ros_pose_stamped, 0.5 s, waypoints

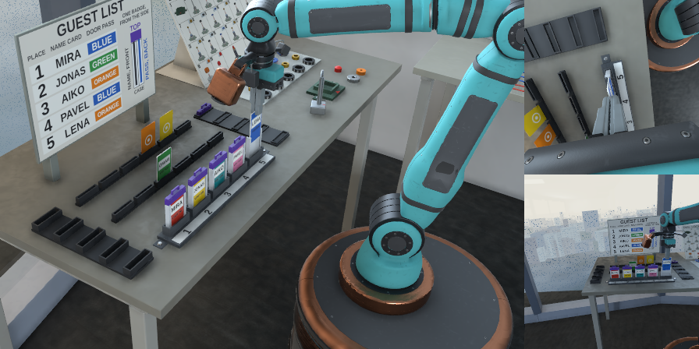R 435 105 936, 0 0 -100, -100 9 0, 1. Camera -102 1331 1666, 32 -76 -57, -91 -42 6
pose: {position: {x: 0.4353, y: 0.1051, z: 0.9357}, orientation: {x: 0.676, y: -0.737, z: -0.002, w: 0.002}}
gripper: {position: 0.0006}

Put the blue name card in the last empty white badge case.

pose: {position: {x: 0.4353, y: 0.1047, z: 0.8822}, orientation: {x: 0.673, y: -0.739, z: 0.001, w: 0.001}}
gripper: {position: 0.0003}
